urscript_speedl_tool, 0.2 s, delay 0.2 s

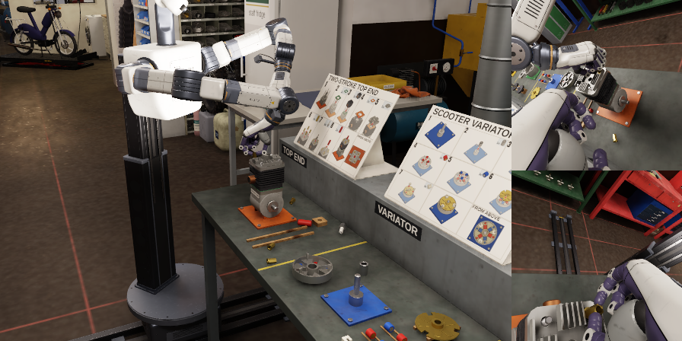R -9 571 1594, -1 100 0, -98 -1 20, 2, tips 18 34 106, 19 58 107, 6 43 71, -10 40 62, -21 39 56. L 70 465 1828, 0 100 0, 23 0 97, 15, tips 17 -26 106, 17 -68 107, 6 -43 74, -10 -40 66, -22 -40 59. Base. Camera 787, 0 36 93, 100 1 0

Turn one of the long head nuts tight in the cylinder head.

speedl(in_tool([0.002, -0.004, 0.004, 0.00, 0.01, 2.11]), a=5) # right
rq_move(255) # right
set_thumb([0.000, 0.000, 0.000]) # right
set_index([-0.001, -0.005, 0.001]) # right
set_middle([0.000, 0.000, -0.014]) # right
set_ring([0.000, 0.003, -0.007]) # right
set_little([-0.004, -0.003, -0.006]) # right
speedl(in_tool([0.000, 0.000, 0.000, 0.00, 0.00, 0.00]), a=5) # left
rq_move(216) # left
set_thumb([0.000, 0.000, 0.000]) # left
set_index([0.000, 0.000, 0.000]) # left
set_middle([0.000, 0.000, 0.000]) # left
set_ring([0.000, 0.000, 0.000]) # left
set_little([0.000, 0.000, 0.000]) # left
set_base([0.000, 0.000, 0.00])
